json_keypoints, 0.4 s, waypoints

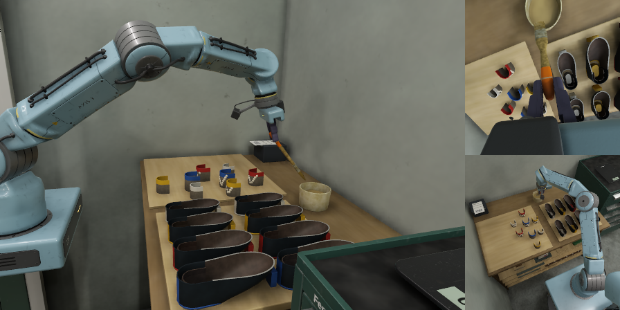R 736 1 218, 24 -3 -97, -12 -99 0, 16. Camera 357 -820 416, 29 92 -28, 96 -29 3
{"arm": {"points": [706.3, 5.4, 334.4, 737.9, 19.1, 218.0, 733.4, -16.5, 218.1]}}

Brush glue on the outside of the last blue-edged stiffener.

{"arm": {"points": [630.2, 89.9, 346.9, 659.5, 92.4, 230.1, 651.2, 74.2, 229.3]}}
